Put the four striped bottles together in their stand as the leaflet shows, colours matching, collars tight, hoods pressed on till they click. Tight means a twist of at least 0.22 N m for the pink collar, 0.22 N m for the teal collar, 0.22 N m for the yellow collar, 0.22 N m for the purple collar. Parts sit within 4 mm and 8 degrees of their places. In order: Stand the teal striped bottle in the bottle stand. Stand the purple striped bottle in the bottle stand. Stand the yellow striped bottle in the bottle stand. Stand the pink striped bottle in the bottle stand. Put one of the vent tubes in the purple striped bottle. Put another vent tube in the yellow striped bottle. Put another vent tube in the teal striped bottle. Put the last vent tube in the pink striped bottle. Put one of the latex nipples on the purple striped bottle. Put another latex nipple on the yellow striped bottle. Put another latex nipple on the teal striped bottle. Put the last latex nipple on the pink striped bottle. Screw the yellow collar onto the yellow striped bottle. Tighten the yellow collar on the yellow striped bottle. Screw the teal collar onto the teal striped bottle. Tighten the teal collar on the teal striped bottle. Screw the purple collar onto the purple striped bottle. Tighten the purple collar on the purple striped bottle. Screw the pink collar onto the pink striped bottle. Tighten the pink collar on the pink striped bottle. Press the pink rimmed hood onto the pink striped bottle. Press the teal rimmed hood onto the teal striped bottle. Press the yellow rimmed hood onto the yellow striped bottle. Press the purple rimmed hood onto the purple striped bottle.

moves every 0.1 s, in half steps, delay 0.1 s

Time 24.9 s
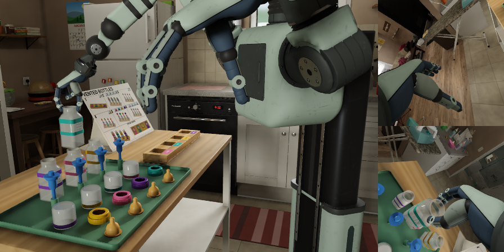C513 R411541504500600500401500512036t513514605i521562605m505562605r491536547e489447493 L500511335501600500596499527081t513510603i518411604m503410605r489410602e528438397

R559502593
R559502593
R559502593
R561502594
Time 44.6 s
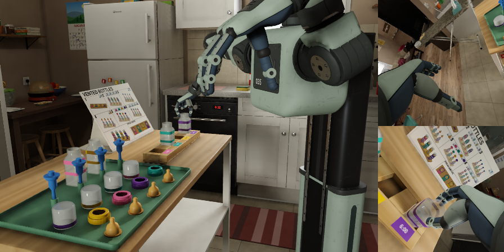C513 R491578658500600500403500523040t513510605i520563605m506562605r491536547e526493603 L515511363501600500596499527081t513510603i518411604m503410605r489410602e543439424

R502498499t500498500i500503500m500503500
R502492499t500494500i500507500m500508500r500499502
R499474496t500493500i500510500m500511500r500499504
R495456488t500495500r500499505
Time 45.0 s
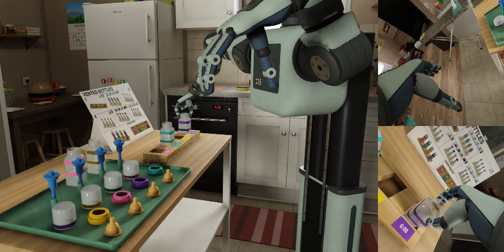C513 R491576658500600500403500523052t513506605i521570605m506570606r491535549e525492602 L515511363501600500596499527081t513510603i518411604m503410605r489410602e543438424

R478454464t500498500r500499505
R459464437i499502500r500499504
R446480418r500499503
R442492411
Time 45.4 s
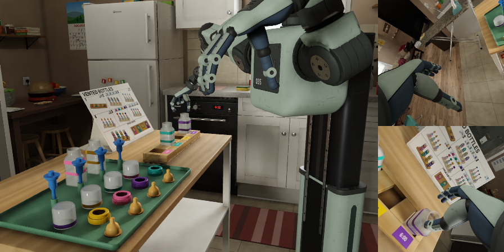C513 R483569646500600500403500523058t513504605i520575605m506574606r492534554e516479595 L515511363501600500596499527081t513510603i518411604m503410605r489410602e543439424

R440496408500502500500r500500501
R440496408
R440496410
R440496410
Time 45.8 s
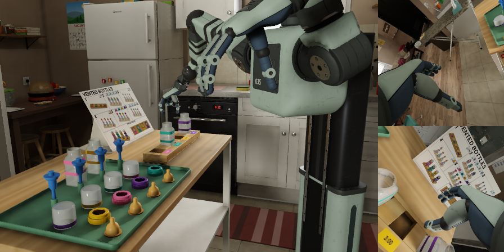C513 R470569627501600500403500524058t513504605i520575605m506574606r492534555e505471582 L515511363501600500596499527081t513510603i518411604m503410605r489410602e543438424

R440496410499500502500
R440498408
R440498408
R440498410
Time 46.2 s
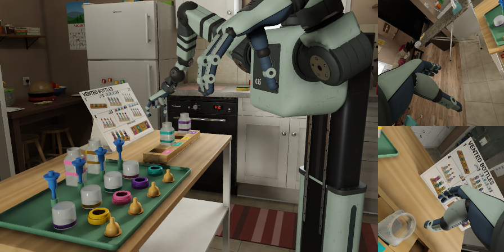C513 R459569610500600500403500524058t513504605i520575605m506574606r492534555e498466569 L515511363501600500596499527081t513510603i518411604m503410605r489410602e544438424

R440498410500502500500
R440498408
R438500408
R440502410
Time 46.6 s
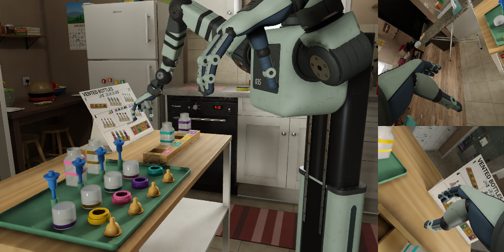C513 R446569590500600500403500524058t513504605i520575605m506574606r492534555e492464555 L515511363501600500596499527081t513510603i518411604m503410605r489410602e544438425

R440502410
R440502410
R438502410
R440502410500502500500
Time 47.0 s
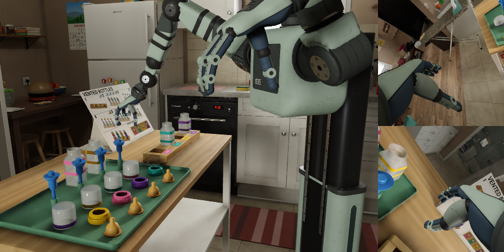C513 R431571568500600500403500524058t513504605i520575605m506574606r492534555e488465541 L515511363501600500596499527081t513510603i518411604m503410605r489410602e544438425

R440502410
R442502411
R447504419
R455502430
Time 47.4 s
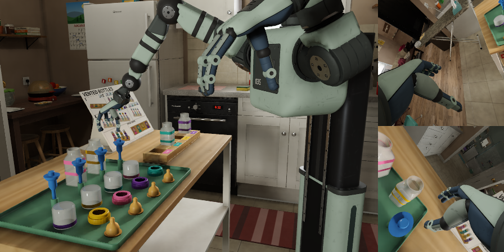C513 R418572549501600500403501525058t513504605i520575605m506574606r492534555e485469529 L515512363501600500596499527081t513510603i518411604m503410605r489410602e544438425

R463500445
R473500458
R486500477
hold
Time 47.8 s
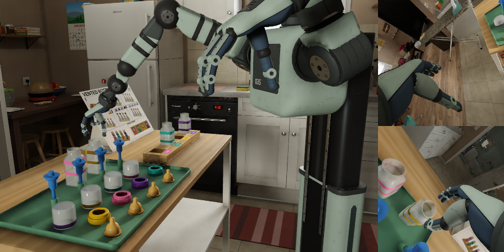C513 R412572540501600500403501525058t513504605i520575605m506574606r492534555e484472524 L515512363501600500596499527081t513510603i518411604m503410605r489410602e544438425

hold
hold
hold
hold
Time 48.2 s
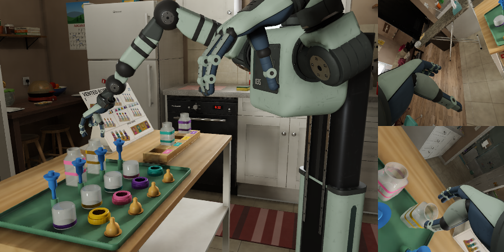C513 R412572540500600500403500525058t513504605i520575605m506574606r492534555e484473524 L515511363501600500596499527081t513510603i518411604m503410605r489410602e544438425

R501498502
R501498504
hold
hold
hold
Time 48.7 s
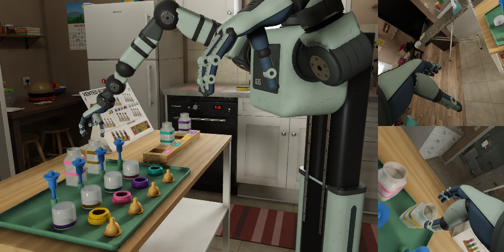C513 R412572540500600500403500525058t513504605i520575605m506574606r492534555e484473524 L515511363501600500596499527081t513510603i518411604m503410605r489410602e544438425

R506514502t500503500i500497500m499497500
R510530501t500505500i500495500m499495500
R508532502m500495500
R506526502t500504500i500495500m500495500
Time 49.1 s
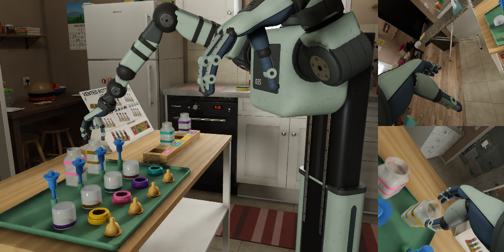C513 R413578541500600500403500525049t513508605i520570605m505569606r492534555e482476525 L515512363501600500596499527081t513510603i518411604m503410605r489410602e544438425

R502512501t500504500i500495500m500495500
Rt500504500i500495500m500495500
R502498501t500504500i500495500m500494500
Rt500504500i500495500m500494500
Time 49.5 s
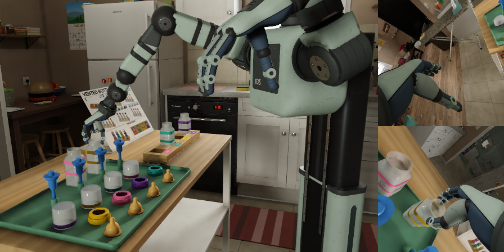C513 R413579541500600500403500525040t513512605i520565605m505564606r492534555e482477525 L515511363501600500596499527081t513510603i518411604m503410605r489410602e544438425

Rt500504500i500495500m500494500
Ri500499500m500498499
Rt501513498i500496499m500496498r500500498
R502496501t501521496i499493498m500493497
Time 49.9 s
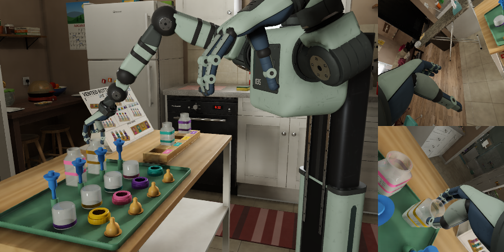C513 R413579541500600500403500525038t513512605i520563605m505562605r491534555e482477525 L515511363501600500596499527081t513510603i518411604m503410605r489410602e544438425

R502474501t501521496i499491498m500491497r500500498
R502448501t501521496i499489498m500489497r500500498
R504422499r500500498
R506404502r500500498
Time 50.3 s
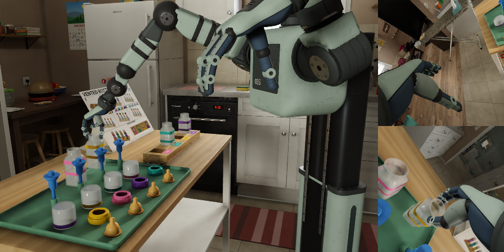C513 R413567541500600500403500525036t513514605i520563605m505562605r492534552e485470524 L515511363501600500596499527081t513510603i518411604m503410605r489410602e544438425

R510394509i499489498r500500498
R518394518
R531404537t502521495r500500498
R545422558
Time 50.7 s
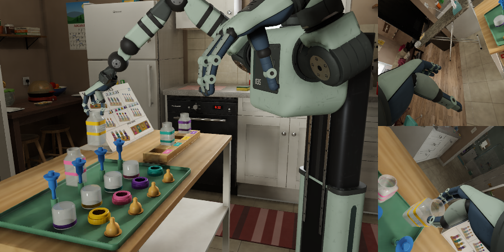C513 R416548545500600500403500525036t513514605i520563605m506561605r492534550e495455527 L515512362501600500596499527081t513510603i518411604m503410605r489410602e544438425

R559446575
R567468583r500501498
R569484588
R569492588
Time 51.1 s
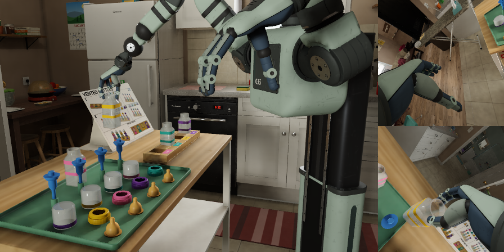C513 R429540562500600500403500525036t513514604i520563605m506562605r492535548e504446536 L515511363501600500596499527081t513510603i518411604m503410605r489410602e544438424

R572496587
R572498587r500501499
R571498589500502500500
R571496589
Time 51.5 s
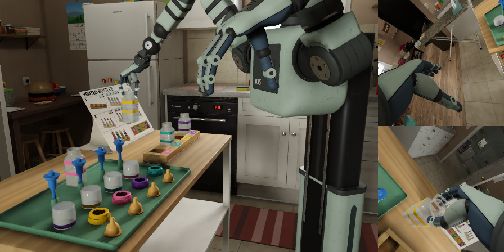C513 R445539583500600500403500526036t513514604i520563605m506562605r491536546e511443549 L515511363501600500596499527081t513510603i518411604m503410605r489410602e544438424

R572496587e520500544
R572496587e500508527
R570496586e494512527
R570496586e495518536
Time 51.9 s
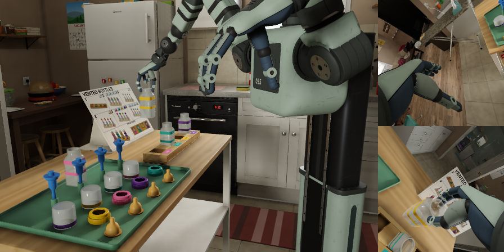C513 R458539600500600500403500526036t513514604i520563605m506562605r491536546e513444557 L515511363501600500596499527081t513510603i518411604m503410605r489410602e543438424

R570500586e495524542
R572506587e499528552
R570520584e507532565
R568536579e502544570
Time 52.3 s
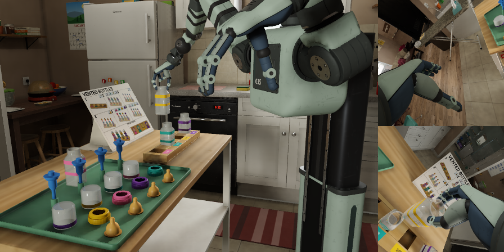C513 R474542621500600500404500526036t513514604i520563605m506562605r491536546e513449568 L515511363501600500596499527081t513510603i518411604m503410605r489410602e544438424

R559556568e499554571
R546574556
R531582535
R519580519
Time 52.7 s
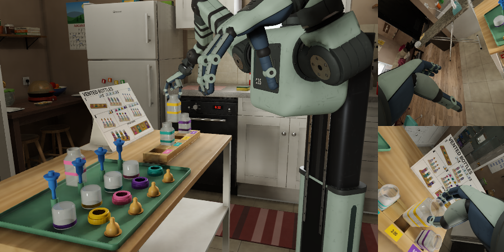C513 R482556631500600500404500526036t513514604i520563605m506562605r491536546e514461582 L515511363501600500596499527081t513510603i518411604m503410605r489410602e543438424

R509566505
R504550499
R502526499
hold
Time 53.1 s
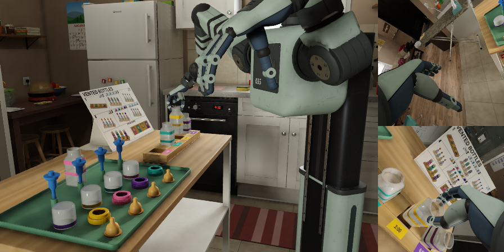C513 R483567632500600500404500526036t513514604i520563605m506562605r491536546e514468588 L515511363501600500596499527081t513510603i518411604m503410605r489410602e543438424

hold
hold
hold
hold
R502496494
